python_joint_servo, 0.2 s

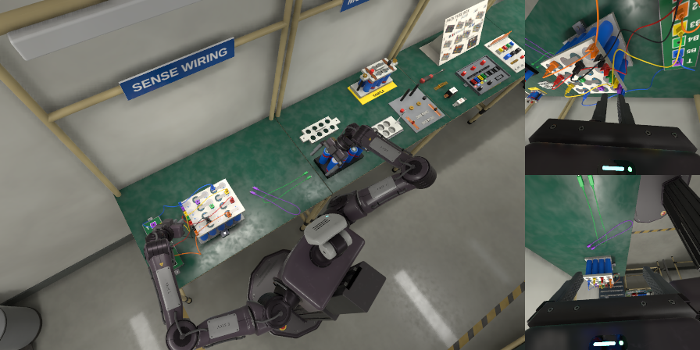R joints 32 146 -62 122 -19 68 46, 267 -418 286, 23 63 -74, -94 34 0, 110. L joints 110 56 -110 91 -49 30 90, 588 185 244, 23 -59 -77, 77 60 -23, 18. Torso joints 672. Base. Camera 140 320 1560, 21 -37 -91, -79 -61 7
right.servo_j([0.560, 2.556, -1.080, 2.134, -0.328, 1.180, 0.801])
right.gripper.move(0.110)
left.servo_j([1.920, 0.976, -1.923, 1.592, -0.862, 0.530, 1.568])
left.gripper.move(0.018)
torso.move(0.672)
base.move(0.000, 0.000, 0.000)

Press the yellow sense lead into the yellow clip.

right.servo_j([0.559, 2.555, -1.079, 2.133, -0.329, 1.179, 0.802])
left.servo_j([1.860, 0.989, -1.902, 1.638, -0.780, 0.454, 1.597])
